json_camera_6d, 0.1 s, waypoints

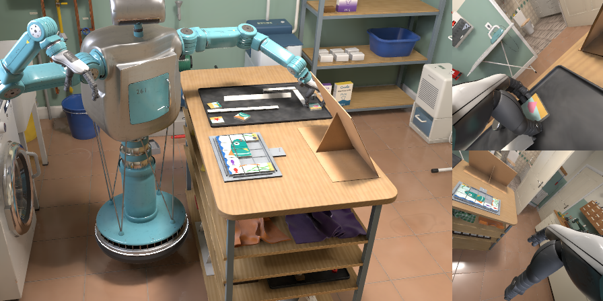R -467 -189 1629, -2 86 52, 90 24 -36, 96, tips 15 -12 123, 21 106 124, 4 106 125. L 416 -213 2365, -2 86 52, -98 8 -17, 50, tips 14 -12 124, 23 -77 125, 6 -77 125. Base. Camera 1050, 2 -86 -52
{"right": {"position": [-0.467, -0.189, 1.629], "rotation": [0.427, -0.459, 0.779, 0.904, 0.236, -0.356], "gripper": 0.096, "thumb": [0.015, -0.012, 0.123], "index": [0.021, 0.106, 0.124], "middle": [0.004, 0.106, 0.125]}, "left": {"position": [0.416, -0.213, 2.365], "rotation": [0.191, 0.511, -0.838, -0.981, 0.083, -0.173], "gripper": 0.050, "thumb": [0.014, -0.012, 0.124], "index": [0.023, -0.077, 0.125], "middle": [0.006, -0.077, 0.125]}, "base": [0.000, 0.000, 0.000]}

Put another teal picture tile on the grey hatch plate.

{"right": {"position": [-0.466, -0.189, 1.629], "rotation": [0.427, -0.459, 0.780, 0.904, 0.237, -0.355], "gripper": 0.096, "thumb": [0.015, -0.012, 0.123], "index": [0.021, 0.106, 0.124], "middle": [0.004, 0.106, 0.125]}, "left": {"position": [0.419, -0.209, 2.360], "rotation": [0.202, 0.507, -0.838, -0.979, 0.101, -0.175], "gripper": 0.035, "thumb": [0.017, -0.024, 0.123], "index": [0.023, -0.074, 0.125], "middle": [0.006, -0.071, 0.124]}, "base": [0.000, 0.000, 0.000]}
